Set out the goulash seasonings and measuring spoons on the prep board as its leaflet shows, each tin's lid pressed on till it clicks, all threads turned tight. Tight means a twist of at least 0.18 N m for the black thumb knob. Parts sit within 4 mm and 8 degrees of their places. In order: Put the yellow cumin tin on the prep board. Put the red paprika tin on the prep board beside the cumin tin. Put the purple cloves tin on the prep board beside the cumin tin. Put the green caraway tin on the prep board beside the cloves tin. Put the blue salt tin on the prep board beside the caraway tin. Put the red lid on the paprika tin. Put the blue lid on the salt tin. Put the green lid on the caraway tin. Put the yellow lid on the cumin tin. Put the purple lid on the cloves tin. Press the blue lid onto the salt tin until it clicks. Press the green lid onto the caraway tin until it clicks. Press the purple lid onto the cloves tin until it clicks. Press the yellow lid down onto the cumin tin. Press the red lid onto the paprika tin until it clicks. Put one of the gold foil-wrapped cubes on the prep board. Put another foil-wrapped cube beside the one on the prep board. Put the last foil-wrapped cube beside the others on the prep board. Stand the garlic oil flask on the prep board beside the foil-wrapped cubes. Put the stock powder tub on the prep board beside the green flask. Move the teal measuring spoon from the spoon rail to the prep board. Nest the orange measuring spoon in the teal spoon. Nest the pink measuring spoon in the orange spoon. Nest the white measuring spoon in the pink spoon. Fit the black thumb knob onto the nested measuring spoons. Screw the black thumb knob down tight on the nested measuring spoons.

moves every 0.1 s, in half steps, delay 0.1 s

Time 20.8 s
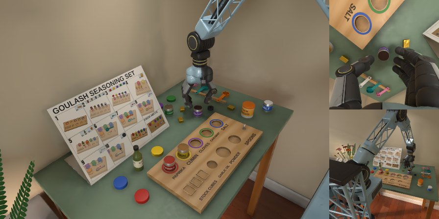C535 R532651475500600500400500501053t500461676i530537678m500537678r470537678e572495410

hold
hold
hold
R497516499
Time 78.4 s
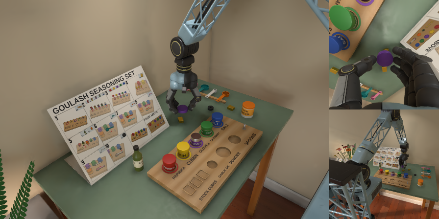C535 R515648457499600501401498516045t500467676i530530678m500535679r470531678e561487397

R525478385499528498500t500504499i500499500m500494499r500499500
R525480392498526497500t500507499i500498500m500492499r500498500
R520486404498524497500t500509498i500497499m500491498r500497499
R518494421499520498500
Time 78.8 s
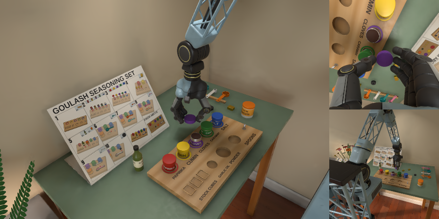C535 R521644433499600501407499536044t500467676i530529678m500535678r470530678e560476382

R512510443497514499500t500506499i500499500m500493499r500499500
R508524466497508499500t500503500m500494499r500501501
R503522485499504498500t500502500i500501501
R502508495i500502501m500494499
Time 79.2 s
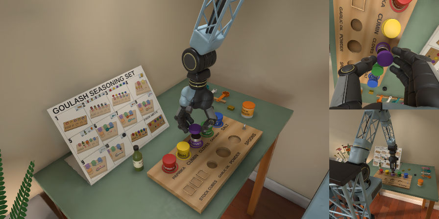C535 R523647422500600501411499545044t500468676i530528677m500535679r470529678e558475379

Rt500502500i500502500m500495499r500501500
Rt500501500
Rm500496499r500502500
R502506499i500501500
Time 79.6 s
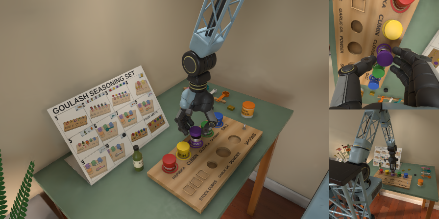C535 R524647422500600501411500545045t500467676i530530678m500535679r470530678e558475379

R506512499
R504516500
R503516501
R500514500
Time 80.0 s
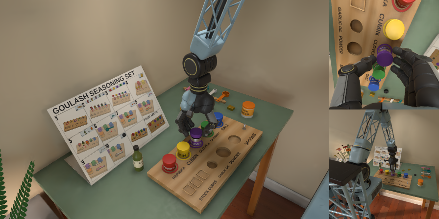C535 R524650422500600501411500545045t500466676i530530678m500535678r470531678e557477381

R500512500
R500512500
R500510500
R500508500
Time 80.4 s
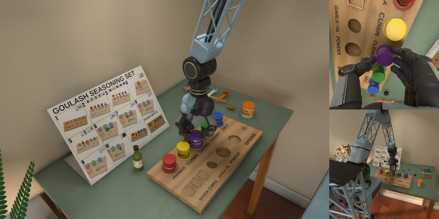C535 R524652422500600501411500545045t500466676i530530678m500535678r470532678e555479382

Rt500501499m500497499
R500504500t500501500m500499500
R500504500t500499500m500501500
Ri500501500r500501500
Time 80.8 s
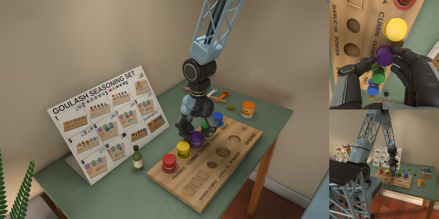C535 R524654422500600501411500545046t500466676i530530678m500535678r470532678e555480383

Rt500499500i500502500m500501500r500502500
Rt500499500m500502500
Rt500496500i500504500m500504500r500504500
Rt500492500i500507500m500506500r500507500
Rt500494500m500504500r500505500
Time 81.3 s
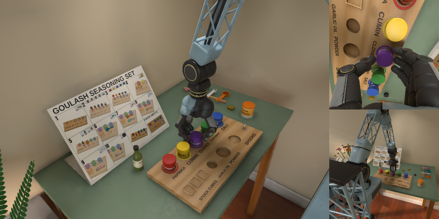C535 R524654422500600501411500545051t500464676i530533678m500538678r470535678e555480383

Rm500501500
R503496501i500502500m500499500r500501500
R504478503
R508460509t500503499i500498500m500498499r500498500
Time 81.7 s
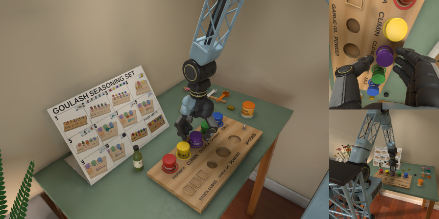C535 R524653422500600501411500545058t500459676i530538678m500540678r470539678e556478382

R524460530498500501500t500507499i500495500m500494499r500494500e532478496
R543472552t500510500i500491500m500491500r500491500e541488516
R556486567t500512500i500489500m500489500r500489500e545498532
R562494573t500512500i500489500m500489500r500489500e547504538
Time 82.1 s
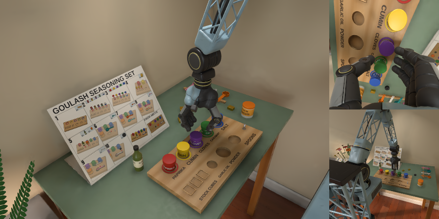C535 R531646430500600500411500545045t500466676i530533678m500534678r470532678e564475384

R561498571t500512500i500489500m500489500r500488500e543508540
R558500566t500507500i500490500m500489500r500490500e537510537
R551504559t500505500i500495500m500496500r500495500e529510532
R543508549t500504500i500496500m500495500r500496500e523514528
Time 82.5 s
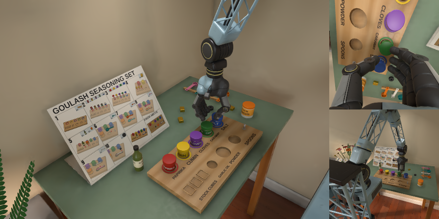C535 R544645445500600500411500545021t500477676i530520678m500521678r470519678e573478393

R532514537t500503499i500499500m500499500r500499500
R524516526t500509497i500496499m500495499r500495499
R512510514t500501500i500499500m500498500r500499500
Rt500504499i500498499m500498499r500497499
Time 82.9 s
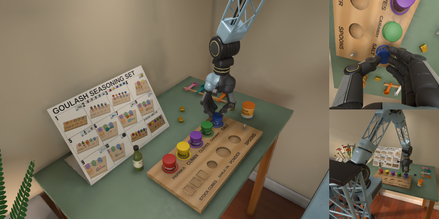C535 R550648452500600500411500545012t500483675i530517678m500518678r470516678e576480397

Rt500508497i500495498m500495498r500495498
Rt500498501i500500501m500500501r500501500
R500502500m500501501
R500506500
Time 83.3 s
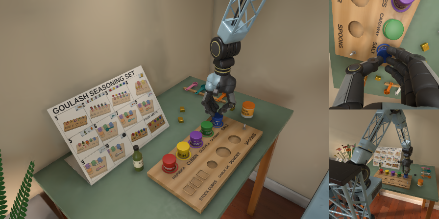C535 R550648452500600500411500545007t500486674i530515677m500516677r470514677e575480397

R497508499i500501500r500502501
R497508499
R499508498
R502506499
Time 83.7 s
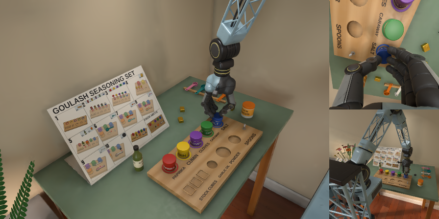C535 R550650452500600500411500545012t500481676i530517678m500517678r470517678e575481398

R500508500
R500510500
R502512499
R502514499t500499501m500501501
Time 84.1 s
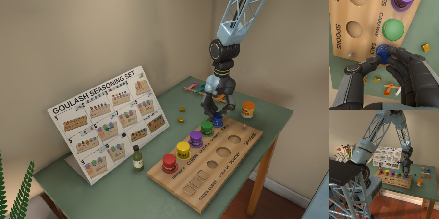C535 R550650452500600500411500545012t500481675i530517678m500517677r470517678e574482398

R500516500
hold
hold
R500500500t500496501i500502500m500502501r500502500
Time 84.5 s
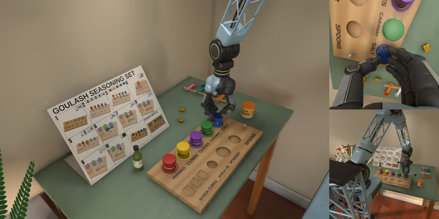C535 R550650452500600500411500545012t500481675i530517678m500517677r470517678e574482398

R497488495t500498501i500501500r500500499
R479480475t500499501m500500501r500499500
R459480452t500501500i500499500m500499500r500499500
R446490441
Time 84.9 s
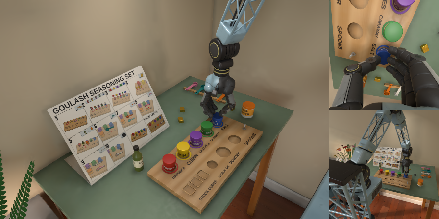C535 R547648449500600500411500545015t500479676i530518678m500518679r470517678e572479394

R447502442
R460512458
R476516474
R490514490
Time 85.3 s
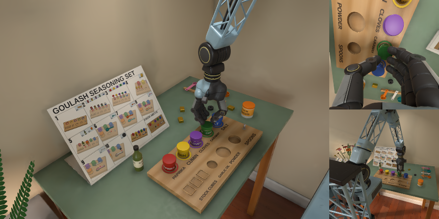C535 R537649438500600500411500545014t500480676i530517678m500517678r470517678e566478390

R498508497
R500506500
R500508500
R500510500t500501500
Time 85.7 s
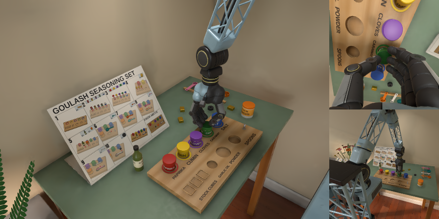C535 R536650437500600500411500545014t500480676i530517678m500517678r470517678e565479390

R500512500
R500514500
R500516500
hold
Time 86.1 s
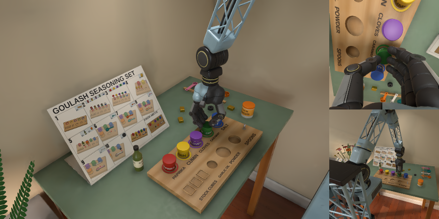C535 R537650437500600500411500545014t500480676i530517678m500517678r470517678e565479390

hold
R498502501t500499500i500502500m500502500r500502500
R495488496t500500501i500501500m500501500r500501500
R479480475t500501500i500500501m500499500r500500501
R461480451t500501500i500499500m500499500r500499500
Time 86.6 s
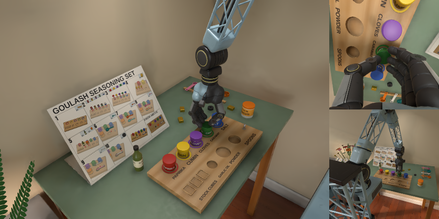C535 R535648435500600500411500545015t500480676i530518678m500518678r470518678e565478388

R450492439
R451504441
R464512456
R476514474
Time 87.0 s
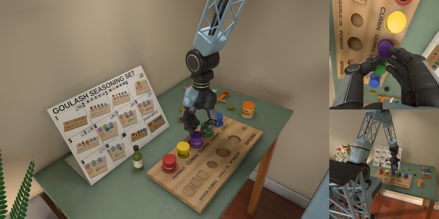C535 R525648423500600501411500545013t500481676i530517678m500517678r470517678e558476381

R489512488
R498508497
R502506499
R500508500
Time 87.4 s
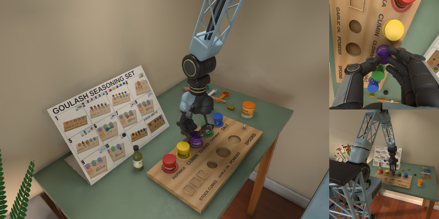C535 R524650422500600500411500545013t500481676i530517678m500517678r470517678e556477381

R500510500
R500512500
R500514500m500500501
R500516500
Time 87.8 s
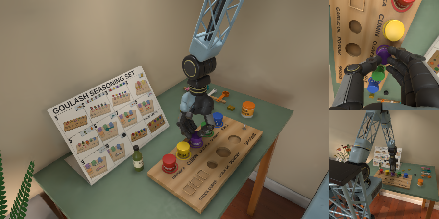C535 R524650422500600500411500545013t500481675i530517678m500517677r470517678e556478381

hold
Rt500500501
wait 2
R500502500t500497501i500502500m500502501r500502500
R496488497t500499501i500500501m500501501r500501500
R478480478i500499500m500500501r500500501
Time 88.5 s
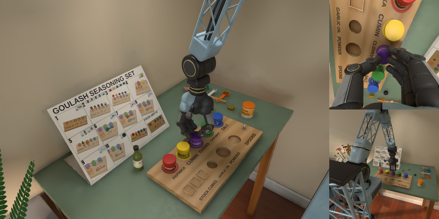C535 R523650422500600500411500545015t500480676i530518678m500518678r470518678e557477381

R460480454i500499500m500499500r500499500
R446492441t500501500
R447504442
R460512458
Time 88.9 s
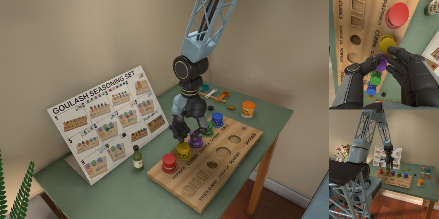C535 R513648411500600500411500545014t500480676i530517678m500517679r470517678e551475373

R476516474
R489514488
R498508497
R500506500
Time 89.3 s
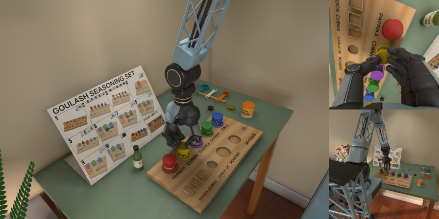C535 R510650407500600500411500545013t500481676i530517678m500517679r470517678e548477371

R500508500
R500512500
R500514500
R500516500
R498518501
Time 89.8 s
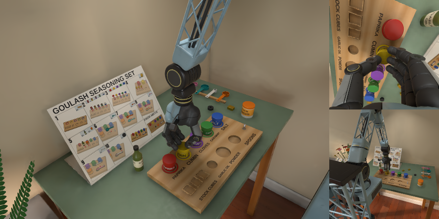C535 R510650407500600500411500545013t500481676i530517678m500517678r470517678e547477372

R500520500
hold
hold
R500520500
R500524500
R500526500
hold
R500528500
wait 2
R500514500
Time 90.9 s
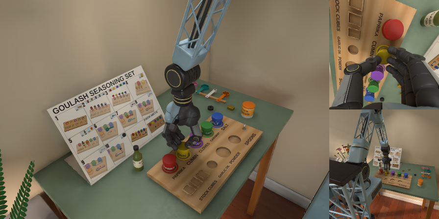C535 R510650407501600500411500545013t500481675i530517678m500517678r470517678e547478372

R500502500t500498501i500502500m500502501r500502500
R500492500m500503501
R500488500
R501488502t500495500i500505500m500505500r500505500
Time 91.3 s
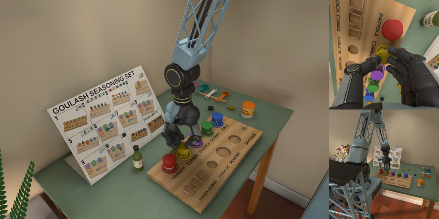C535 R510649407500600500411500545016t500479676i530518678m500519678r470518678e548476371

Rt500492500i500508500m500507500r500508500
R500500500t500490500i500510500m500510500r500510500
Rt500489500i500511500m500511500r500511500
Rt500488500i500512500m500511500r500512500
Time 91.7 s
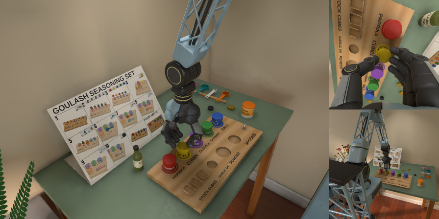C535 R510648407500600500411500545032t500472676i530527678m500527679r470527678e549476371

Rt500488500i500511500m500511500r500511500
hold
hold
hold
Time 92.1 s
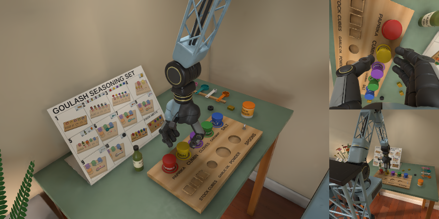C535 R510648407500600500411500545056t500460676i530538678m500539679r470538678e549476371

R500502500
R500510500
R500518500
R500522500
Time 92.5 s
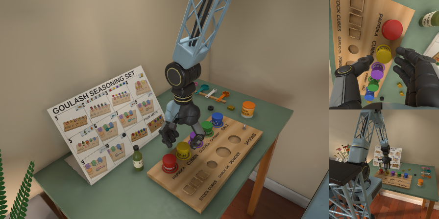C535 R510650407500600500411500545058t500458676i530539678m500539679r470539678e548477372

R500522500
R502518499
R503512501
R500506500
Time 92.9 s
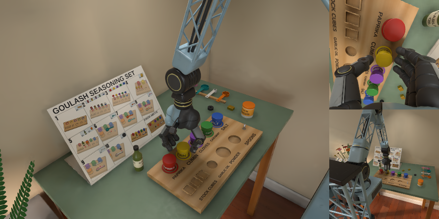C535 R510654407500600500411500545058t500458676i530539678m500539679r470539678e546480374

hold
R500500500
Rt500502500i500498500m500497500r500498500
Rt500506500i500495500m500494500r500495500
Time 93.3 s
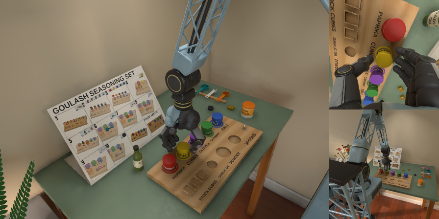C535 R510654407500600500411500545057t500459676i530539678m500539679r470539678e546480374

hold
Rt500506500i500495500m500494500r500495500
Rt500503499i500498499m500498499r500499499
Rt500510498i500495499m500494499r500495499
Rt500517495i500492498m500491497r500492498
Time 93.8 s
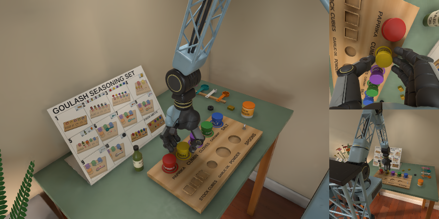C535 R510654407500600500411500545046t500464676i530533678m500534678r470534678e546480374

Rt500520494i500491498m500488497r500490498
Rt500515495r500494499
Rt500511498i500497500m500487498r500497500
Rt500505499i500501501m500488498r500501501
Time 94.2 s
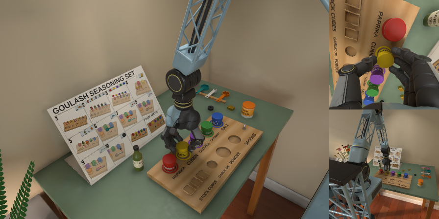C535 R510654407500600500411500545043t500471674i530525676m500537679r470525676e546480374

Rt500502500i500503501m500489498r500503501
Rt500501500i500504501m500490498r500504501
Rt500501500m500491498r500504501
Rt500501500i500503501m500493499
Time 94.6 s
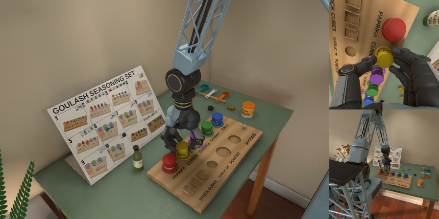C535 R510654407500600500411500545044t500468675i530527677m500535679r470527677e546480374

Rt500501500r500502501
hold
Ri500501500m500495499r500501500
Ri500501500
